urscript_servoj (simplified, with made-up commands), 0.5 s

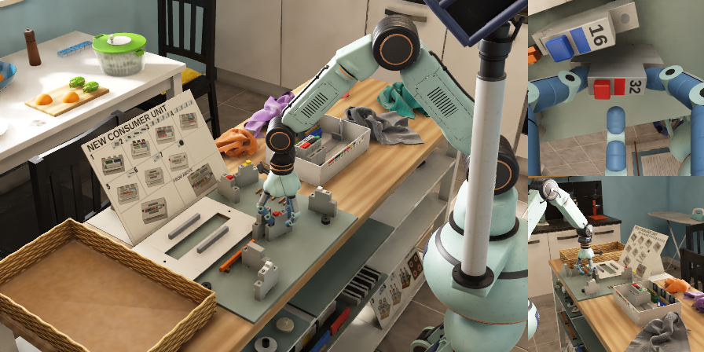R joints -27 30 105 -2 41 165, 418 229 77, -4 1 -100, -72 -70 2, 43, tips 0 -32 146, 27 18 147, -21 12 145. Torso joints 301. Base. Camera -331 1342 1074, 49 -68 -54, -81 -59 0
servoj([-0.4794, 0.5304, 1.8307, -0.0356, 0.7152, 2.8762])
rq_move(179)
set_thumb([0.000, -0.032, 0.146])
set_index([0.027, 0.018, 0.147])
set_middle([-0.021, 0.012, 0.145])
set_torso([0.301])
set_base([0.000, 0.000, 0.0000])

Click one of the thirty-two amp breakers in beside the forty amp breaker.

servoj([-0.4775, 0.4684, 1.8227, -0.0310, 0.7814, 2.8652])
rq_move(211)
set_thumb([0.000, -0.023, 0.144])
set_index([0.018, 0.007, 0.142])
set_middle([-0.017, 0.009, 0.142])
